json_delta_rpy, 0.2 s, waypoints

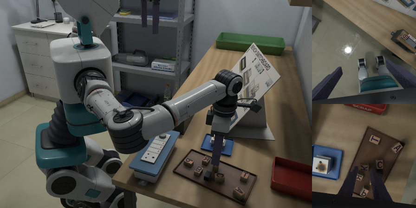R 370 -517 55, 0 0 -100, -65 -76 0, 36. L 367 69 340, 0 0 -100, 0 -100 0, 128. Base. Camera -47 -1021 595, 33 81 -49, 93 -38 1

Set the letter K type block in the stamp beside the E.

{"right": {"position": {"x": 0.1, "y": -0.1, "z": -16.6}, "rotation": {"roll": 0.0, "pitch": -0.1, "yaw": 0.0}}, "left": {"position": {"x": 0.0, "y": -0.2, "z": 0.0}}}
